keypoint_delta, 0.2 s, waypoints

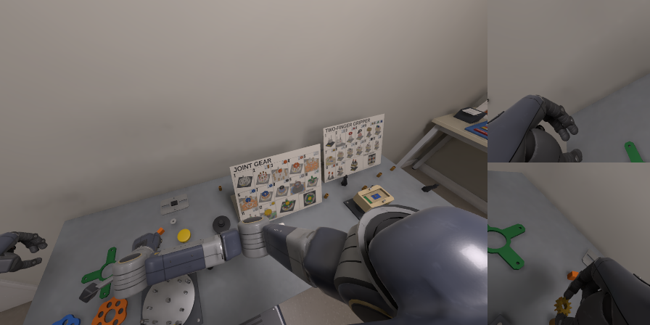R -322 637 163, -1 100 1, -53 -1 85, 12, tips 15 28 124, 15 64 126, 7 44 64, -10 42 57, -22 41 52. L -542 473 124, -8 98 15, 49 17 -85, 18, tips 15 -30 124, 24 -64 125, 6 -63 126, -10 -40 66, -21 -39 59. Base. Head -20 46. Camera 726, 0 72 70, 100 0 0

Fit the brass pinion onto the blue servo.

R545488517495500512510500494t501508499i501492498m500500500r500500500l500500500 L500500500498499504503501496t500500500r500501499l501501499 B500500500
